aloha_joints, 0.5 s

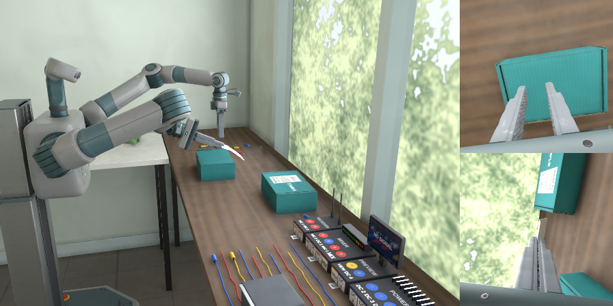R joints 115 13 -109 122 -137 96 26, 672 -19 198, 92 -10 -38, -39 1 -92, 0. L joints 122 26 -123 69 123 -85 32, 718 237 178, 0 0 -100, -4 -100 0, 30. Torso joints 600. Base. Camera 395 -1569 655, 19 94 -30, 98 -20 -1
[2.128, 0.448, -2.145, 1.208, 2.139, -1.488, 0.554, 0.24, 2.008, 0.228, -1.908, 2.121, -2.395, 1.676, 0.458, 0.00, 0.600, 0.000, 0.000, 0.000]

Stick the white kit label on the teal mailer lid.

[2.128, 0.447, -2.144, 1.207, 2.140, -1.489, 0.554, 0.24, 1.962, -0.188, -1.870, 1.782, -2.308, 1.748, 0.514, 0.00, 0.599, 0.000, 0.000, 0.000]
